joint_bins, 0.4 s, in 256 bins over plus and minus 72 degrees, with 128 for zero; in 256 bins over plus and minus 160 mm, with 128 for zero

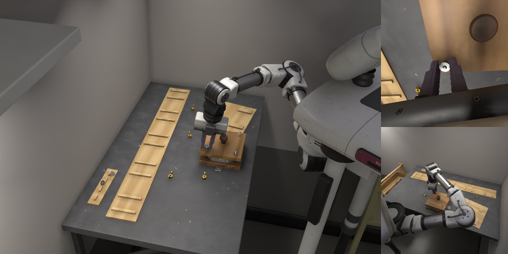R joints 41 103 -70 128 107 -93 141, 571 172 77, 10 7 -99, -76 -64 -12, 17. Torso joints 517. Base. Camera -222 960 987, 60 -53 -60, -66 -75 1

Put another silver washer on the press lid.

128 128 127 128 127 128 128 74 128 128 128 128
